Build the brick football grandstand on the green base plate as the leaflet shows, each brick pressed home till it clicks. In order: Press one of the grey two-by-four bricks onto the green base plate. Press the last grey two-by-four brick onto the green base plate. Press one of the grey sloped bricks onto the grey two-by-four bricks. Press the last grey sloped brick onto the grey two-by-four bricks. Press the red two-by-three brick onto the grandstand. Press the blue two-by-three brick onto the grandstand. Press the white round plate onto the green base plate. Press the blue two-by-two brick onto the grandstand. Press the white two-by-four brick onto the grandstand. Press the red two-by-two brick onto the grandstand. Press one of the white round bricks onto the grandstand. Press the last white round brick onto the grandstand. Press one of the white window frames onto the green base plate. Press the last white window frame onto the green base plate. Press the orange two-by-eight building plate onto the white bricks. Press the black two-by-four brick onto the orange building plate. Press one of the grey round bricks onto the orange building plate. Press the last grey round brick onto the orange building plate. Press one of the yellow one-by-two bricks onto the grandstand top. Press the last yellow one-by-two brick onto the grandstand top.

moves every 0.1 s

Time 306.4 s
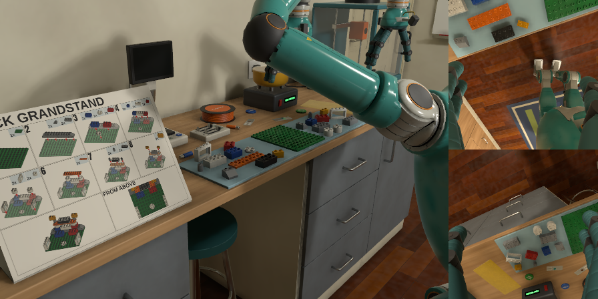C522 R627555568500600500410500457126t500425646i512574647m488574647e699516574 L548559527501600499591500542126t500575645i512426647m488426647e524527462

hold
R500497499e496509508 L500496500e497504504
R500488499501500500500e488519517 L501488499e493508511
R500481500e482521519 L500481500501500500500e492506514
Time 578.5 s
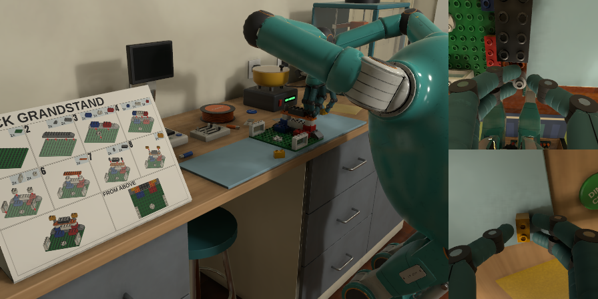C522 R599617649500600500444500583019t500481645i512517647m488517647e671535644 L577602583500600500569500572010t500513645i512489645m488484646e526530530

R500505500t500504500i500495500m500495500 Lt500508500i500489501m500492500
Rt500504500i500495500m500495500 Lt500506501i500490501m500495501
Rt500504500i500495500m500495500 Lt500503501i500496501m500499501
Rt500501500i500499500m500499500
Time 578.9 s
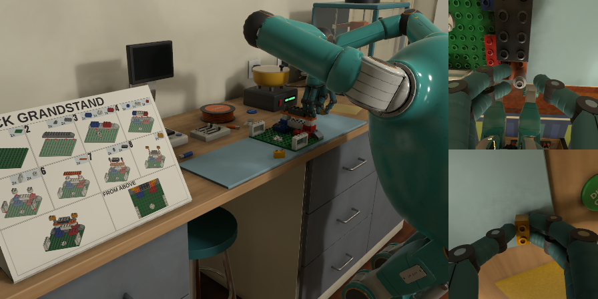C522 R599618649500600500444500583013t500484646i512514647m488514647e671535644 L577602583500600500569500572025t500521645i512479646m488479647e526530530

Rt500506498i500495498m500495498 Lt500501500i500501500
Rt500511495i500491496m500491496
Rt500515493i500488495m500489495
Ri500489495
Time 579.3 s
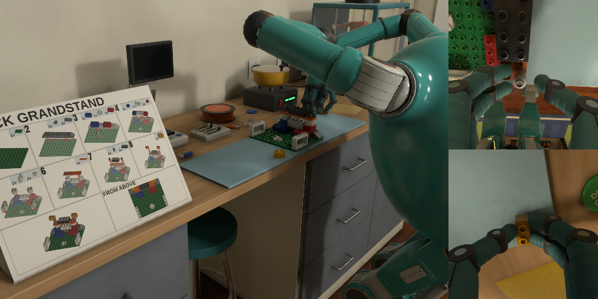C522 R600618649500600500444500583010t500485645i512513647m488513646e671535644 L577602583500600500569500572025t500521645i512480646m488480647e526530530

R499499499500499500500t500514494i500488495m500488495 L500498500
R495494495500494500500 L498490499
R489487489500488500500 L495482495500497500500m500499500
R481482481500479500500e484491498 L487478486500490500500
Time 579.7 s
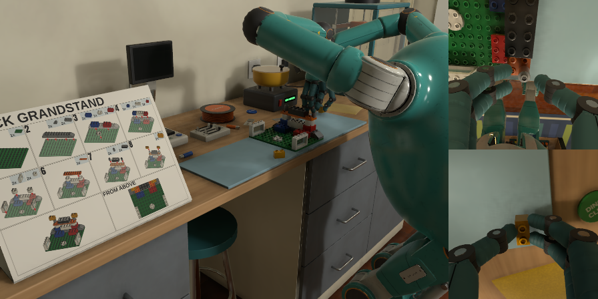C522 R596614646500600500434500575010t500485645i512513646m488513646e669535644 L575597582500600500566500575025t500521645i512480646m488480647e526528528

R474479474500471499500e478488497 L477479475500483499500
R470478469500467499500 L468486466500477499500
R468479468499465500500 L463496461500474500500e478492451
R468480467499464500500 L461505460499472500500e479497448
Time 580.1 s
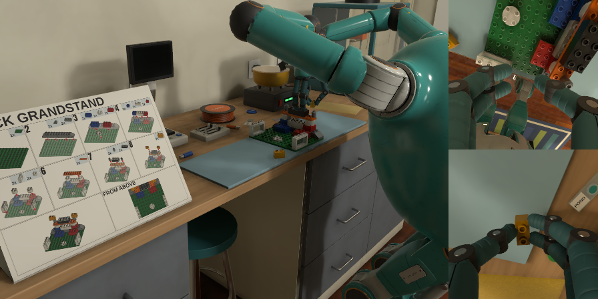C522 R584605632500600500406500534010t500485645i512513646m488513646e658531642 L561592567500600501537499593025t500521645i512480646m488479647e517523511

R468481468499464500500 L461509460499472500500e482502448
R468481467500464500500 L462514460500472500500e484507447
R468482468500464500500 L463517462500473500500e488508448
R468483468499464500500 L467518465500476500500
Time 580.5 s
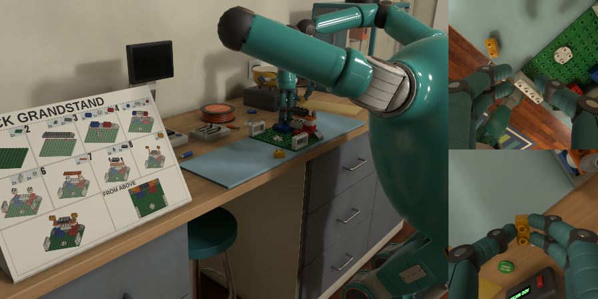C522 R570597618500600500402500480010t500485645i512513646m488513646e643528638 L545598550500600500496500600025t500521645i512480646m488479647e511525487

R468485468499464500500 L472518471500480500500
R469486469500465500500 L480516480499486500500
R471489471500467500500e468498483 L488513488499491500500
R478495478500475500500e476498486 L495507495
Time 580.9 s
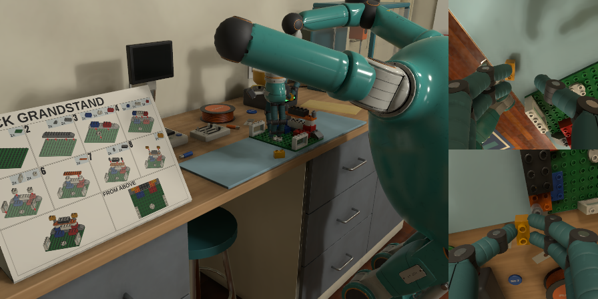C522 R557592605501600500424500435010t500485645i512513646m488513646e629528632 L538605542501600500477500597025t500521645i512480646m488479647e509530475

R486500485500484500500 L498502498
R493501493500492501500
hold
hold
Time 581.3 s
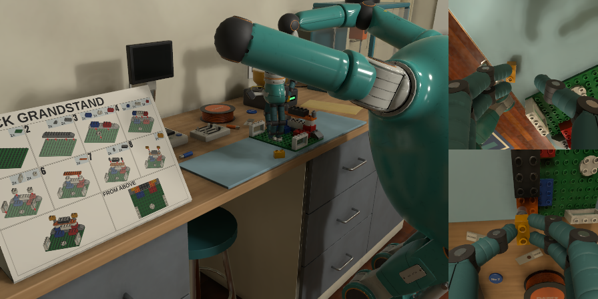C522 R555592602500600500431500428010t500485645i512513646m488513646e624528629 L538605541500600500478500597025t500521645i512480646m488479647e509530474

hold
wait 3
R501503500
R501506500499500500500
R500507500
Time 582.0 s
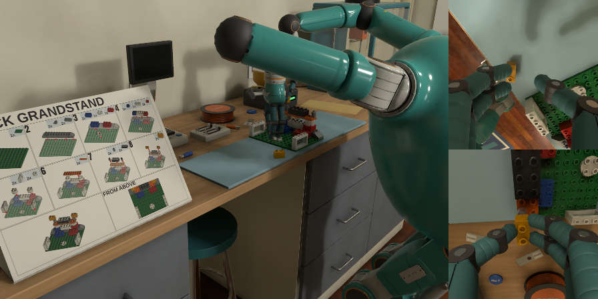C522 R555593602500600499431500428010t500485645i512513646m488513646e625529630 L538605541500600500478500597025t500521645i512480646m488479647e509529474

R500505500
R500503501
R499502502
R498501500
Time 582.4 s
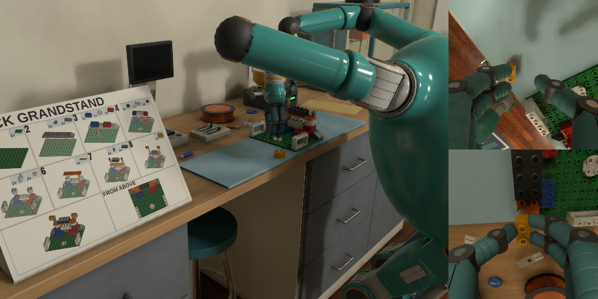C522 R555595602500600499431499428010t500485645i512513646m488513646e625530630 L538605541500600500478500597025t500521645i512480646m488479647e509529474

R499500498
R501500497
R502501498
R502501501
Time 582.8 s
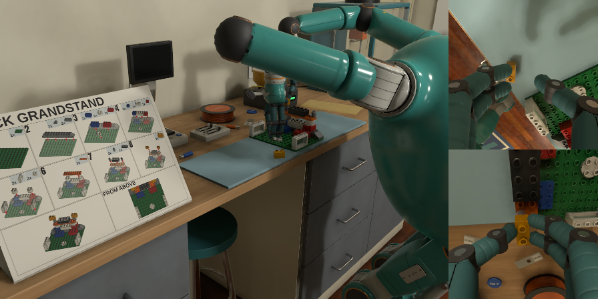C522 R555595602500600499431499428010t500485645i512513646m488513646e624530630 L538605541500600500478500597025t500521645i512480646m488479647e509529474

R502501502
R500501503
R498501502
R499503500
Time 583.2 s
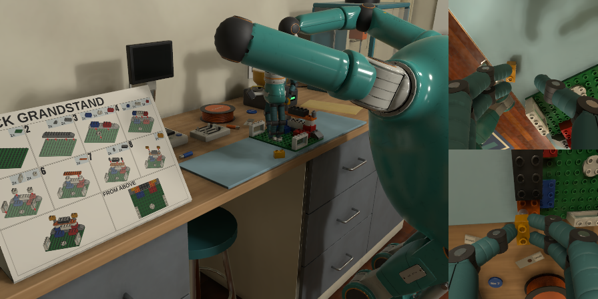C522 R555595602500600499431499428010t500485645i512512646m488513646e625530630 L538605541500600500478500597025t500521645i512480646m488479647e509529474

R500505499
R500507499
R500508499
R500508498
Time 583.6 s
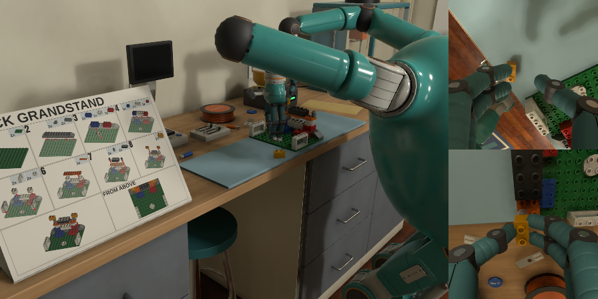C522 R555595602500600499431499428010t500485645i512512645m488512646e625530630 L538605541500600500478500597025t500521645i512480646m488479647e509529474

Ri500490497m500490497
hold
R501508499
R501507499t500511496i500493498m500493498
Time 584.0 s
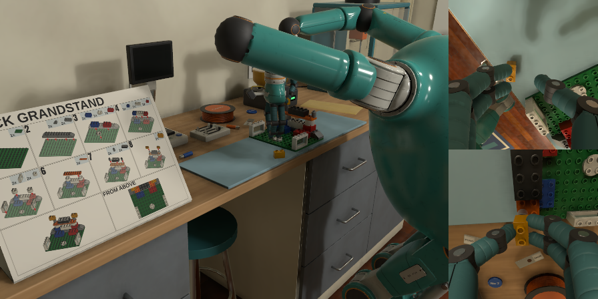C522 R555595602499600499431499428010t500484645i512511645m488512646e625530630 L538605541500600500478500597025t500521645i512480646m488479647e509529474

R501503500t500504499i500498499m500498499
R501500501t500499500i500501500m500501500
R501499501t500498500i500501500m500502500
Rt500497500i500502500m500502500
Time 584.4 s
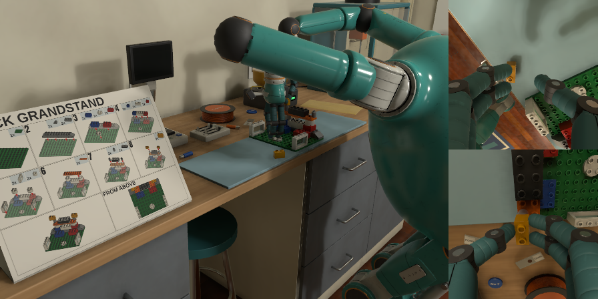C522 R555595603500600499431499428014t500482645i512514646m488514646e625530631 L538605541500600500478500597025t500521645i512480646m488479647e509530474

hold
Rt500504500m500497500
hold
Rt500505500i500501500m500496500
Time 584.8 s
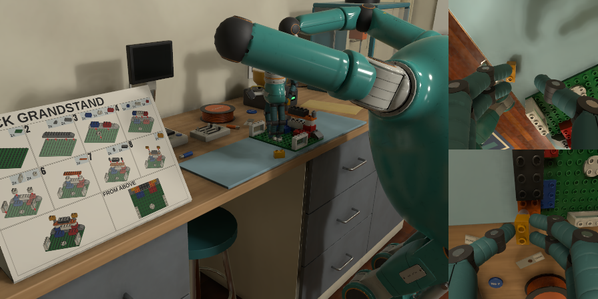C522 R555595603500600499431499428014t500483646i512515646m488514646e625530631 L538605541500600500478500597025t500521645i512480646m488479647e509529474

Rt500502499i500499500m500498499
Rt500507496i500494498m500494497
Rt500513494i500490497m500490496
Rt500514494i500490496m500489495
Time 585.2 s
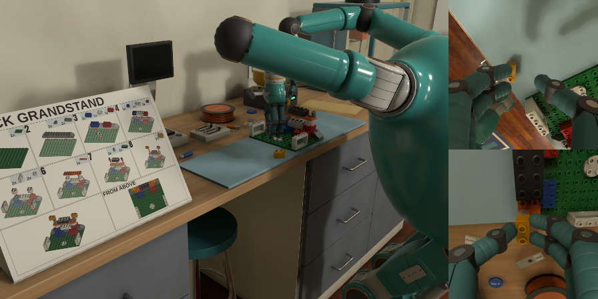C522 R555595603500600499431499428011t500485645i512514646m488513646e625530631 L538605541500600500478500597025t500521645i512480646m488479647e509529474

Rm500489496
Ri500490497m500488496
hold
hold
R500501500
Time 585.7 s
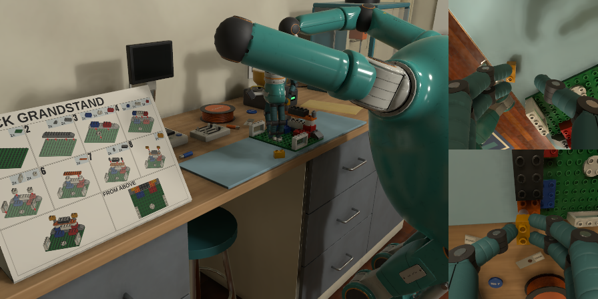C522 R555595602500600499431499428010t500486645i512514646m488513646e625530631 L538605541500600500478500597025t500521645i512480646m488479647e509529474

R500502500
R500504500
R500505500
hold
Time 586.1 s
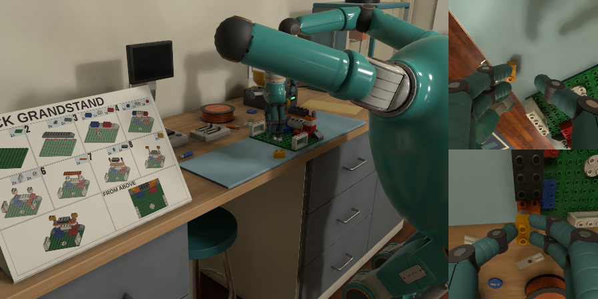C522 R555595602500600499431499428010t500486644i512514646m488513646e625531631 L538605541500600500478500597025t500521645i512480646m488479647e509529474

hold
R501501500t500506498i500495498m500494498 L504505497500499500500
R501500500t500499500i500499500m500499500 L508509493
Rt500498500i500501500m500501500 L510509491
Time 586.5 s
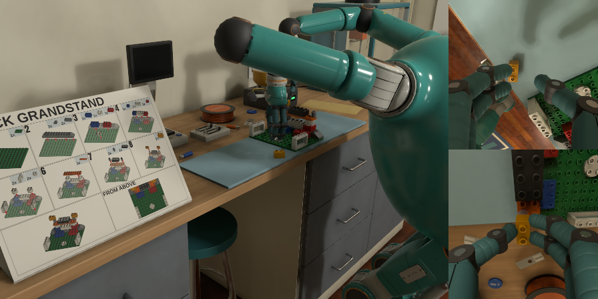C522 R555595602500600499431499428012t500485645i512514646m488513647e625531631 L539607540500600500477500597025t500521645i512480646m488479647e509530474

R500500500t500497500i500503500m500503500 L508507492
Rt500497500i500504500m500504500 L505505496
R500499500t500494500i500507500m500509500
R500490500m500507500
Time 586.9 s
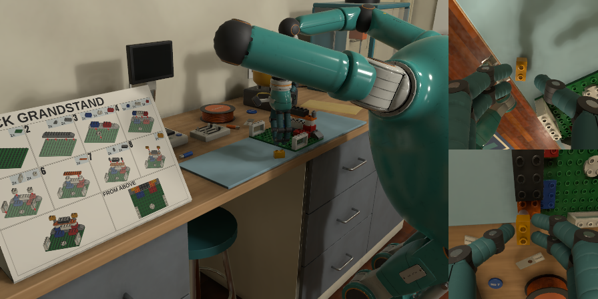C522 R555595602500600499431499428020t500481645i512518646m488518647e625531631 L542609538500600500477500597025t500521645i512480646m488479647e509531474

R502480500e503488497
R510472502t500498501i500502500e511484500
R521469505e521483505
R537478509e535488513
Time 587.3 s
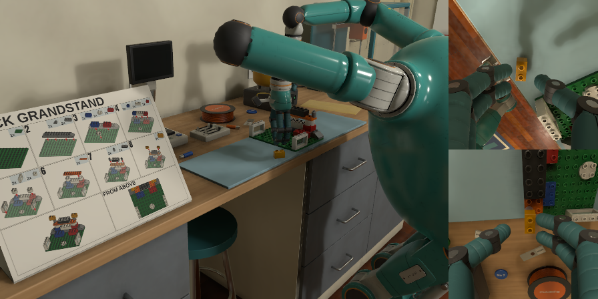C522 R560584603500600499431499428028t500477645i512522646m488522647e630525631 L542609538500600500477500597025t500521645i512480646m488479647e509531474

R549494512e547494518
R555505513
R555508513
R554512513500500499500
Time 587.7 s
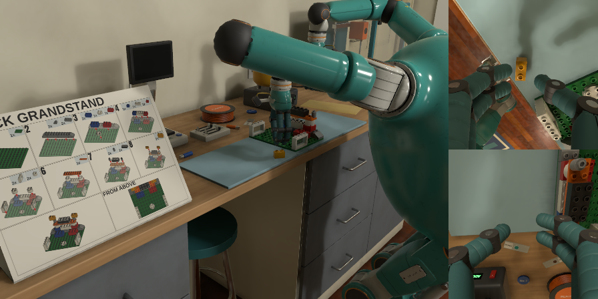C522 R582584609499600499431499428029t500476646i512522646m488523647e651524639 L542609538500600500477500597025t500521645i512480646m488479647e509531474

R553514512
R550515511e551506504
R544513510e546505500
R533510508e534505498
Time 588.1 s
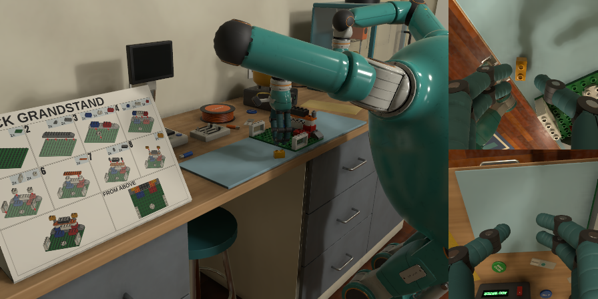C522 R603590614499600500431499428029t500476646i512522646m488523647e674527641 L542609538500600500477500597025t500521645i512480646m488479647e509531474

R522508505
R511504503
R503501501
hold
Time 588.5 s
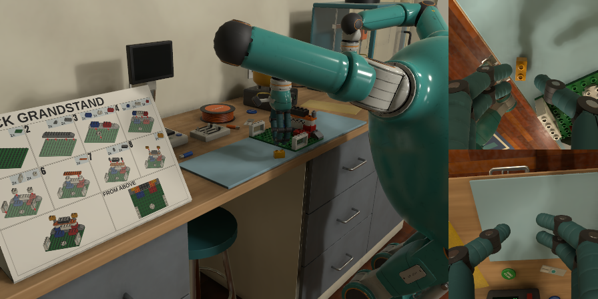C522 R609592616500600499431500428029t500476646i512522646m488523647e680528641 L542609538500600500477500597025t500521645i512480646m488479647e509531474

hold
L501507499500501500500
L503514499500502500500e499502505
L502519499
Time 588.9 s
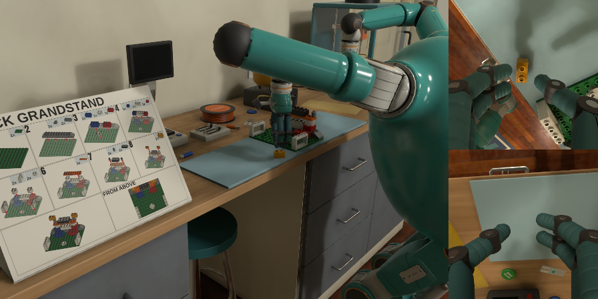C522 R609592616500600499431500428029t500476646i512522646m488523647e680528641 L542612538500600500478500598025t500521645i512480646m488479647e509532475

L501519500t500496500i500504500m500504500
L500516500t500495500m500505500
L500510500i500504500m500505500
L500505500t500495500i500504500m500505500
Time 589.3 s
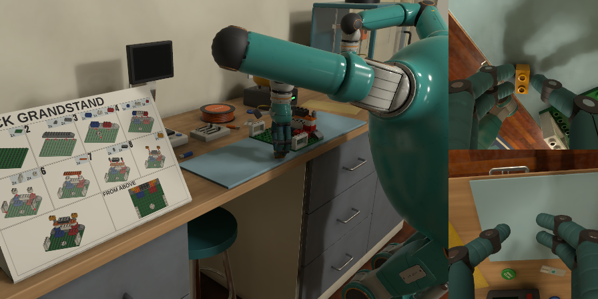C522 R609592616500600499431500428029t500476646i512522646m488523647e680528641 L543618538500600500479500598017t500517645i512483646m488483647e508535477

Lt500495500i500504500m500505500
Li500504500m500505500
Lt500498499i500502499m500503499
Lt500492497i500506498m500507497
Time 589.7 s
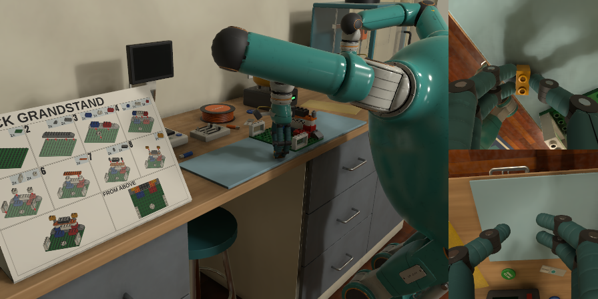C522 R609592616500600499431500428029t500476646i512522646m488523647e680528641 L543619538500600500479500598013t500515646i512485647m488485647e508535477

Lt500487494i500510496m500511495
Lt500485493i500511496m500511495
Lt500485493i500512495m500512495
L500499500
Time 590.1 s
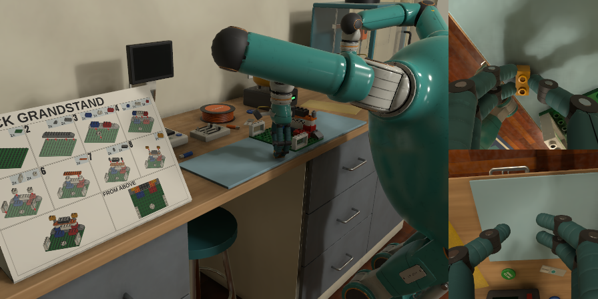C522 R609592616500600499431500428029t500476646i512522646m488523647e680528641 L543619538500600500479500598010t500513645i512486646m488486646e508535477

L501491501500501500500t500486494
L503481504500503501500
L510471512500508501500
L518467520500514500500
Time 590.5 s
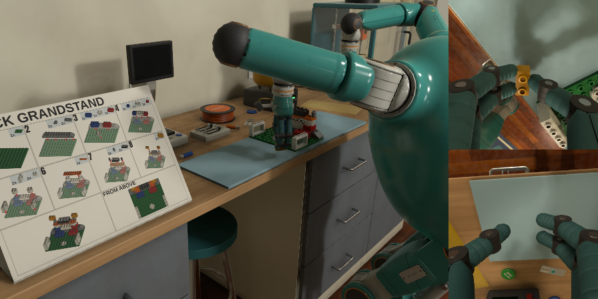C522 R609592616500600500431500428029t500476646i512522646m488523647e680528641 L544611540500600500484500599010t500513645i512486646m488486646e508532478

L525468530500520500500e507482536
L530473536500524500500e510484547
L533478540499526500500e513487553
L534482542499527500500e516491554
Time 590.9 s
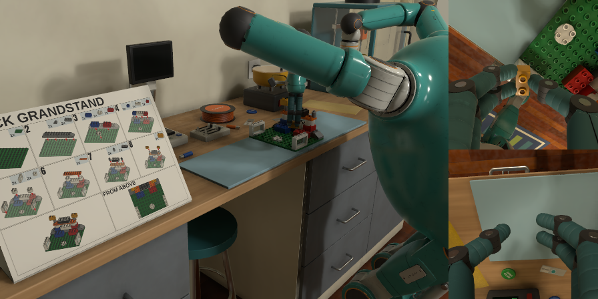C522 R609592616500600500431500428029t500476646i512522646m488523647e680528641 L556599555500600500518500598010t500513645i512486646m488486646e512525497

L535486543500528500500e519495553
L535488542501528500500e522498550
L532491539500525500500e522500544
L527494534500522500500e521502537
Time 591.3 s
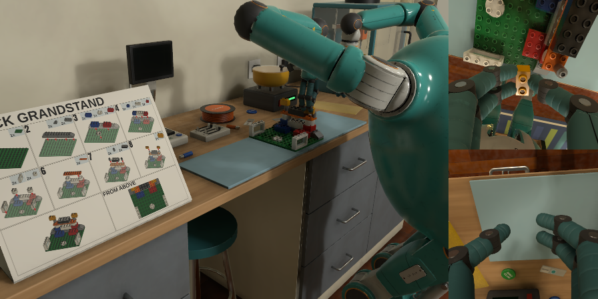C522 R609592616500600499431500428029t500476646i512522646m488523647e680528641 L571594573499600500555501583010t500513645i512486646m488486646e521524519

L520496525501517500500
L513498516501511500500
L506500508
hold
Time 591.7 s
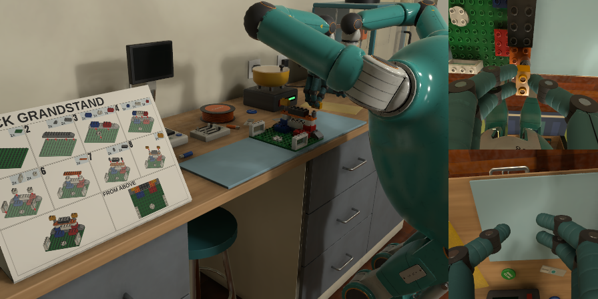C522 R609592616500600499431500428029t500476646i512522646m488523647e680528641 L577593581499600500569500572010t500513645i512486646m488486646e527525527

L500500500
hold
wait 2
L499504501500502500500
L499507502500503499500
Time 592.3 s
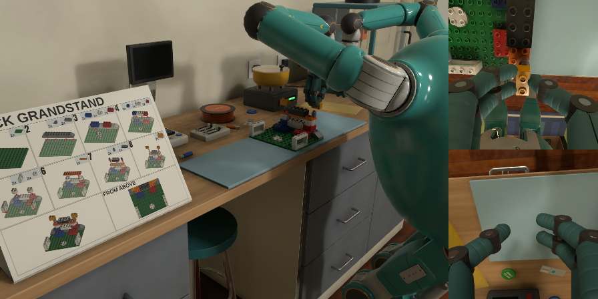C522 R609592616500600499431500428029t500476646i512522646m488523647e680528641 L577593581500600501570500572010t500513645i512486646m488486646e526525527

L500507502
L500505501
L500503501
L499502501
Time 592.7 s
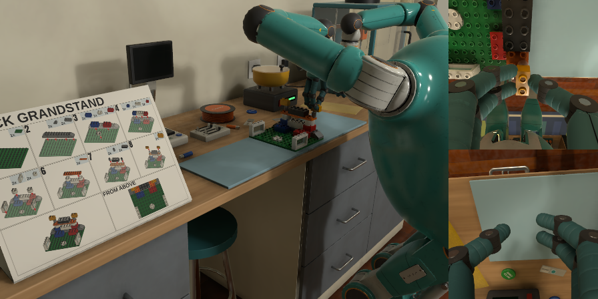C522 R609592616500600499431500428029t500476646i512522646m488523647e680528641 L577596582500600500571499571010t500513645i512486646m488486646e526527528

L499501500
L499501498
L500501497
L502501498
